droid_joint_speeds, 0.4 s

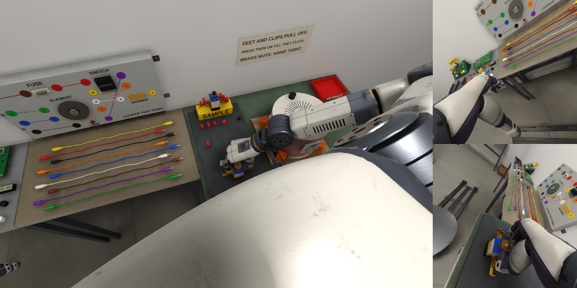R joints 17 77 -70 119 58 -18 -15, 308 -260 850, 0 0 -100, 52 85 0, 17, tips 17 24 107, 17 69 108, 6 43 74, -10 40 66, -22 39 60. L joints 45 97 -98 133 -1 -36 90, 319 379 932, 0 0 -100, -100 0 0, 96, tips 15 12 123, 21 -106 124, 4 -106 125, -13 -107 122, -28 -104 102. Torso joints 830. Base. Head -34 60. Camera 105 -37 1524, 41 -28 -87, -56 -83 0

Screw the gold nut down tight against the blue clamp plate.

[0.42, -0.15, -0.16, -0.27, 1.46, -0.68, -2.11, 0.82, 0.000, 0.000, 0.000, 0.000, 0.000, 0.000, 0.000, 0.000, 0.000, 0.000, 0.000, 0.000, 0.000, 0.000, 0.000, 0.00, 0.00, 0.00, 0.00, 0.01, 0.00, 0.00, 0.00, 0.000, 0.000, 0.000, 0.000, 0.000, 0.000, 0.000, 0.000, 0.000, 0.000, 0.000, 0.000, 0.000, 0.000, 0.000, 0.000, 0.000, 0.000, 0.000, 0.00, 0.00]
